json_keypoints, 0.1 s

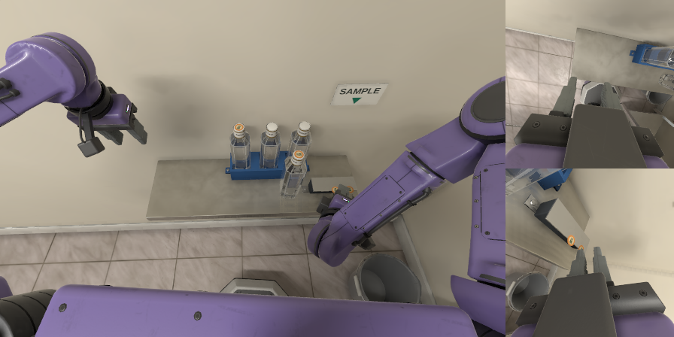R 410 -231 119, 79 -38 -47, 41 -23 88, 16. L 433 294 303, 21 2 -98, 8 -100 0, 44. Base. Head 3 59. Camera 118 4 705, 52 3 -85, 5 -100 0
{"right": {"points": [315.0, -184.5, 175.7, 402.8, -226.5, 103.2, 417.5, -234.8, 134.7]}, "left": {"points": [407.7, 292.4, 419.8, 436.0, 262.4, 302.7, 430.6, 326.3, 302.6]}, "base": [0.0, 0.0, 0.000], "head": [0.051, 1.021]}

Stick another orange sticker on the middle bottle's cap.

{"right": {"points": [300.0, -222.4, 120.4, 405.7, -239.4, 63.3, 417.5, -241.6, 97.0]}, "left": {"points": [407.8, 292.4, 419.5, 436.0, 262.5, 302.3, 430.6, 326.3, 302.2]}, "head": [0.049, 1.021]}
